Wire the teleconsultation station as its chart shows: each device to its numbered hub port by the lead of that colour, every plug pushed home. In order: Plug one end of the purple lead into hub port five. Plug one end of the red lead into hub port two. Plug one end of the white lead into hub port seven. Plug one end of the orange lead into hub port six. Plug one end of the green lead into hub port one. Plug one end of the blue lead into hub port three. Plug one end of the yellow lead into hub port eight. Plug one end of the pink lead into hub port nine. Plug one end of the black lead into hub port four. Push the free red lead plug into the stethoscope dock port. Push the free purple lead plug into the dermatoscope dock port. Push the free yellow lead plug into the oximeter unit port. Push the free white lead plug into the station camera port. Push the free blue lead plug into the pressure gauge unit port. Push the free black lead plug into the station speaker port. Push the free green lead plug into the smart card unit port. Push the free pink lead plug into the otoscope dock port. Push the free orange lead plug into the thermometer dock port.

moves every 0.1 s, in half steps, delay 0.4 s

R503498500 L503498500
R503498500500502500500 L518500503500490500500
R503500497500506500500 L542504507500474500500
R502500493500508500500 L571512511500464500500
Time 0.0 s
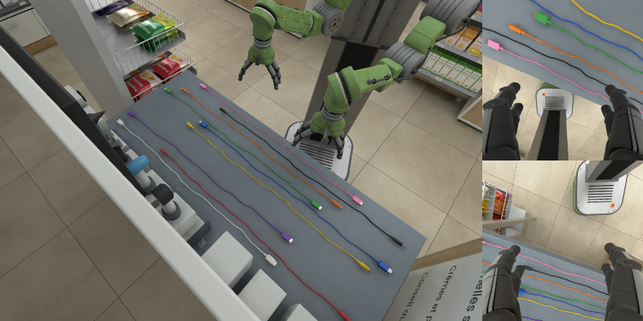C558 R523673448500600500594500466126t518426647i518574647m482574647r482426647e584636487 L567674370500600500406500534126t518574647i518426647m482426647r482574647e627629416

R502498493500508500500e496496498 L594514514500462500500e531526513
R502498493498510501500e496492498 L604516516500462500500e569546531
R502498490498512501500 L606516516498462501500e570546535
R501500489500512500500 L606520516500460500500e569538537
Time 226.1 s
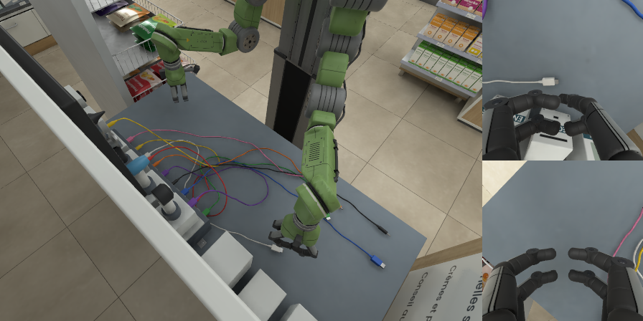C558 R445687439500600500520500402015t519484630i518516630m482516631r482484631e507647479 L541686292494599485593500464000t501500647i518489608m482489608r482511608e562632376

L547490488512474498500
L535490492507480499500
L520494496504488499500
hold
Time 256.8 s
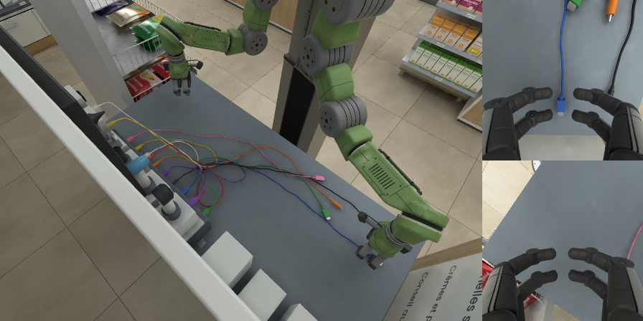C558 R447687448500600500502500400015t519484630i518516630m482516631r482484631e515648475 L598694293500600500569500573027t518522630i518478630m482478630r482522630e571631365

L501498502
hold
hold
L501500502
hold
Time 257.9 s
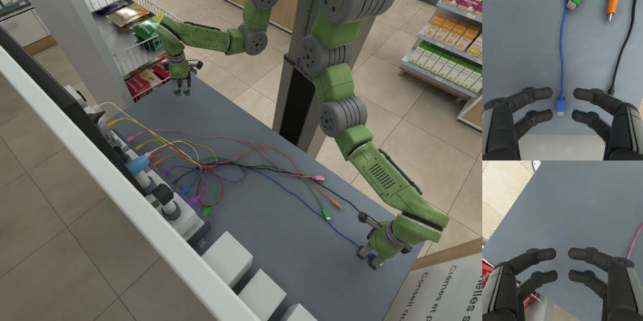C558 R447687448500600500502500400015t519484630i518516630m482516631r482484631e515648475 L599695292500600500569500573027t518522630i518478630m482478630r482522630e571631364

L501528502499502498500
L500516503i500505500m500505500r500495500
Li500505500m500505500r500495500
Lt500499500
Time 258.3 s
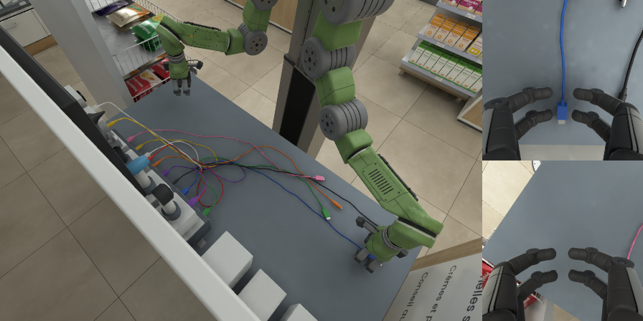C558 R447687448500600500502500400015t519484630i518516630m482516631r482484631e515648475 L599702291500600500569500572026t518521630i518479630m482479630r482521630e572633363

Lt500498500i500504500m500499500r500501500
Lt500497500i500504500m500499500r500501500
Lt500497500i500504500
Lt500497501i500504501
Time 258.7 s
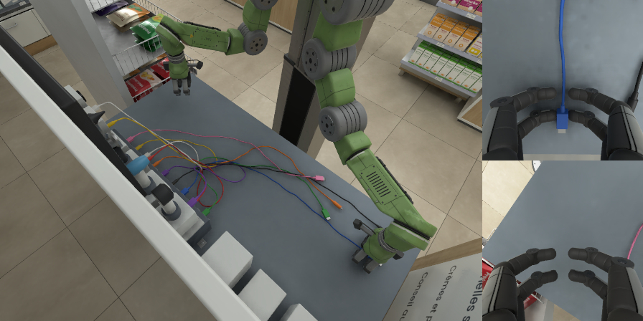C558 R447687448500600500502500400015t519484630i518516630m482516631r482484631e515648475 L599706291500600500570500571014t518515630i518485630m482484630r482516630e572634363

Lt500497501i500504501
Lt500497501i500504501
Lt500497500i500505500
Lt500497500i500505500
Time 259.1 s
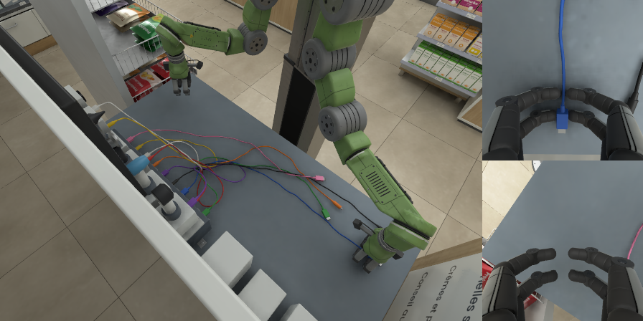C558 R447687448500600500502500400015t519484630i518516630m482516631r482484631e515648475 L599706291500600499570500571006t518512630i518489630m482484630r482516630e572634363

Lt500496500i500505500
Lt500500499i500502499m500501499r500499499
Lt500492494i500514491m500514493r500486493
L500502503t500485489i500523482m500524485r500476485
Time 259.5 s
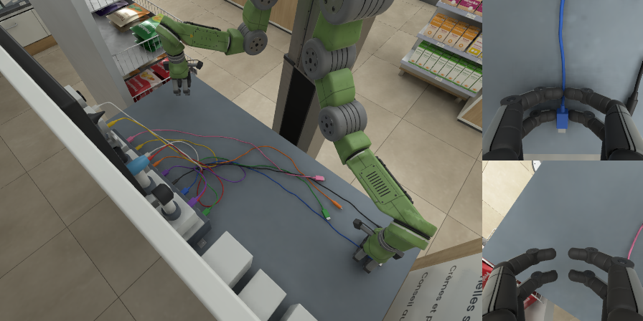C558 R447687448500600500502500400015t519484630i518516630m482516631r482484631e515648475 L599706291500600499570500571000t518509631i518493631m482484631r482516630e572634363

L500492503t500481486i500528476m500528480r500472480
L500478503
L500460503t500481485
L497454500500504500500
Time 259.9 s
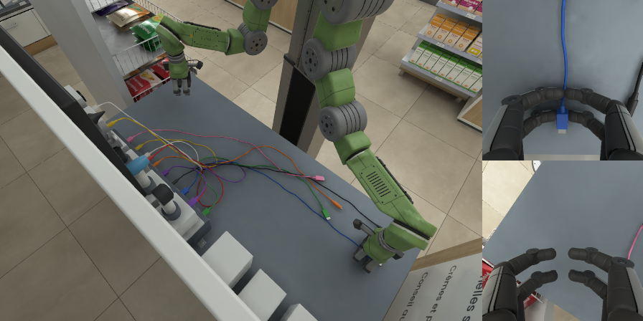C558 R447687448500600500502500400015t519484630i518516630m482516631r482484631e515648476 L599706291500600500570500571000t518508630i518494630m482486629r482514629e572634363

L488458492500518500500
L478466482500530500500
L474468478500536500500
L472466479501536502500
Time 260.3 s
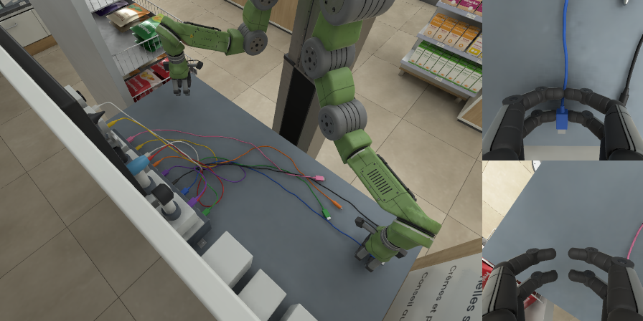C558 R447687448500600500502500400015t519484630i518516630m482516631r482484631e515648475 L599701291500600500570500571000t518508630i518494630m482486630r482514629e572633363

L474464478500536500500
L473470476500536500500
L470478476500536500500
L466486474500536500500
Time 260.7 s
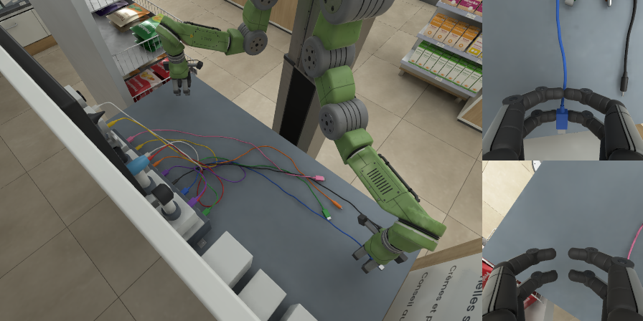C558 R447687448500600500502500400015t519484630i518516630m482516631r482484631e515648476 L595693287500600499584500554000t518508630i518494630m482486630r482514629e571631361

L464494472498536501500
L463498471500536503500
L463498471500538500500
L463498471500536500500
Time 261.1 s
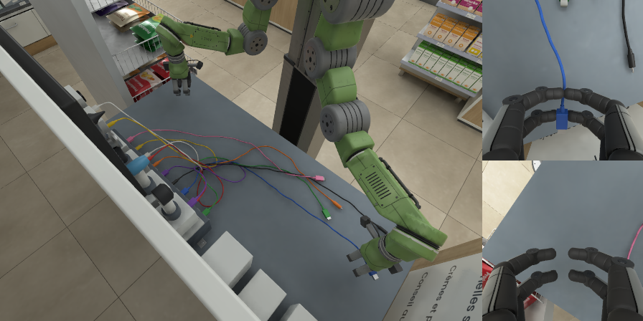C558 R447687448500600500502500400015t519484630i518516630m482516631r482484631e515648475 L588688282500600500595500531000t518508630i518494630m482486630r482514629e570628357

L464500472498536501500
L466504471498536501500
L467512475500536500500
L467518475498536501500
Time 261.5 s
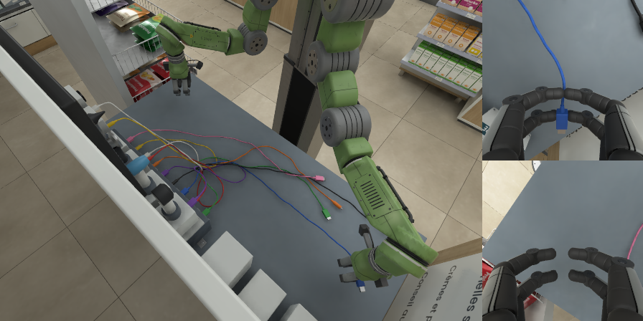C558 R447687448500600500502500400015t519484630i518516630m482516631r482484631e515648476 L580688275500600500600500503000t518508630i518494630m482486630r482514629e568626352

L470522476498536501500
L470522476497536500500
L470524476497536500500
L471526477498536501500
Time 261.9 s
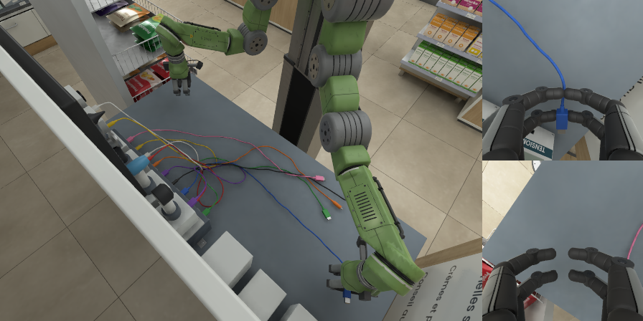C558 R447687448500600500502500400015t519484630i518516630m482516631r482484631e515648475 L573690268500600501597500477000t518508630i518494630m482486630r482514629e566624346

L475528476498536501500
L478528479498534501500
L482522484497528500500
L488514489499520498500
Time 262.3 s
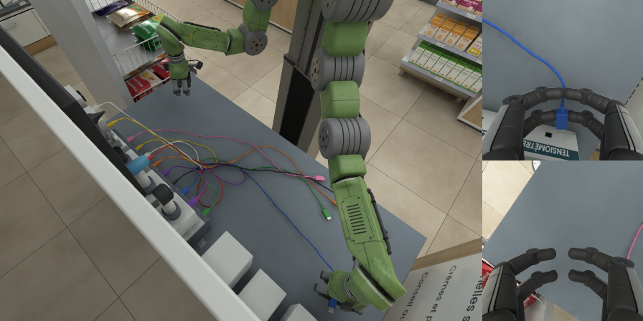C558 R447687448500600500502500400015t519484630i518516630m482516631r482484631e515648475 L566696263500600500588500452000t518508630i518494630m482486630r482514629e564622340

L493506495
L497500500498502501500
L501498504
hold
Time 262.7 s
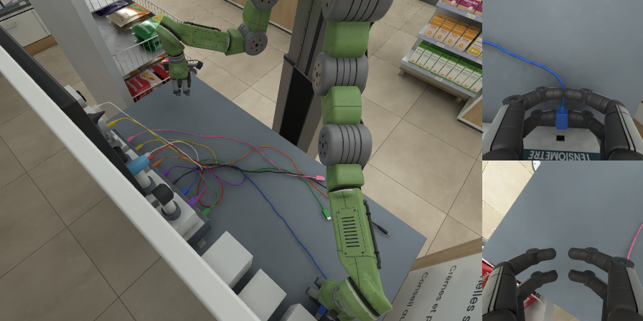C558 R447687447500600500502500400015t519484630i518516630m482516631r482484631e515648476 L562702258500600500575500433000t518508630i518495630m482486630r482514629e562620333

hold
hold
hold
hold
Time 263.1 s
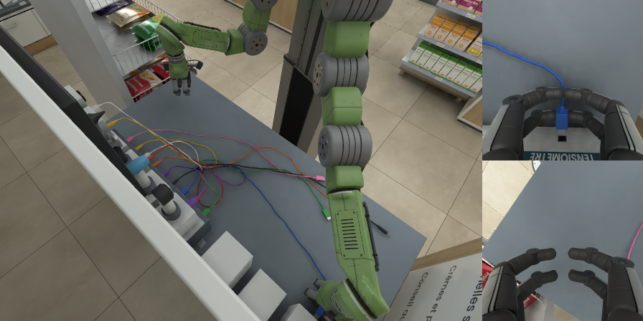C558 R447687448500600500502500400015t519484630i518516630m482516631r482484631e515648476 L561702257499600500573500432000t518508630i518495630m482486630r482514629e562620332

hold
L495496494500502500500
L489496486
L489496486
L491498492
L493496495
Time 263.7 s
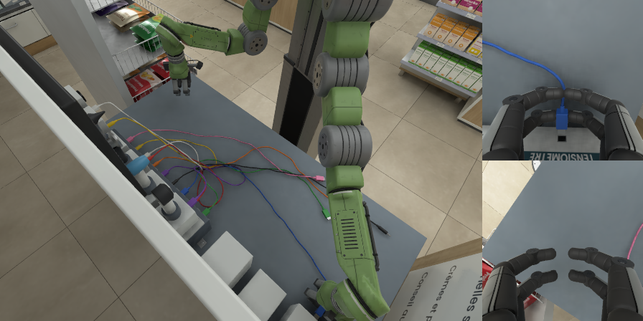C558 R447687448500600500502500400015t519484630i518516630m482516631r482484631e515648476 L561702257499600500573500432000t518508630i518495630m482486630r482514629e562620332

L495496497500500500500
hold
hold
L499496498
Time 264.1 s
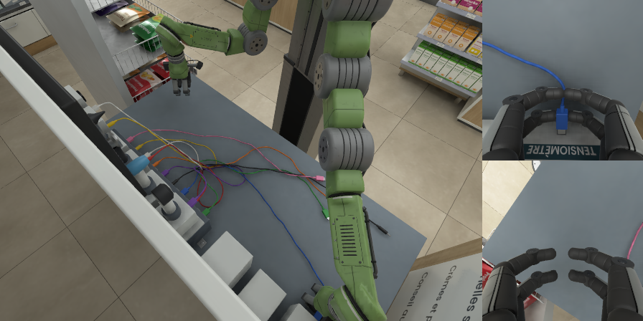C558 R447687447500600500502500400015t519484630i518516630m482516631r482484631e515648476 L559702254500600500573501431000t518508630i518495630m482486630r482514629e561618329

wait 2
L492494494
L488494489
L487494487
L487492487
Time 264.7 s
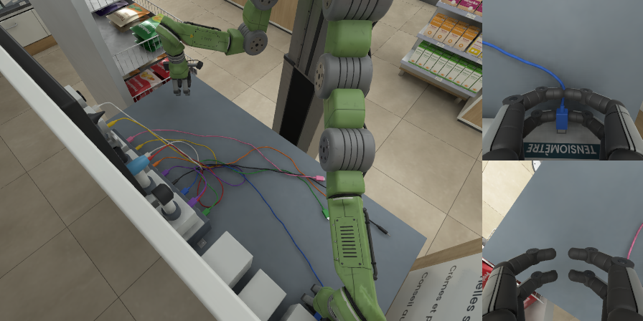C558 R447687448500600500502500400015t519484630i518516630m482516631r482484631e515648475 L559702254500600501573501431000t518508630i518495630m482486630r482514629e561617328

L486492486
L486490486
L487492487
hold
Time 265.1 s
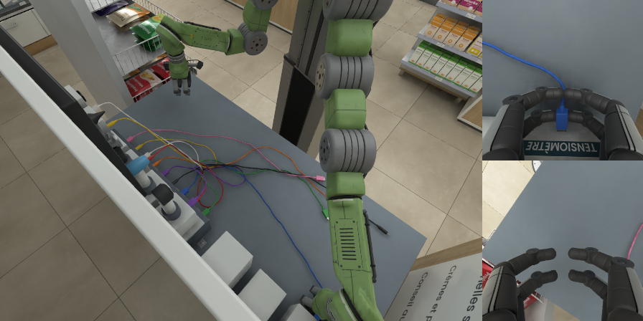C558 R447687448500600500502500400015t519484630i518516630m482516631r482484631e515648475 L558702253500600501573501431000t518508630i518495630m482486630r482513629e560616326

hold
L499494498e500496500
L504496505e502502509
L504496505m500528479e502504509
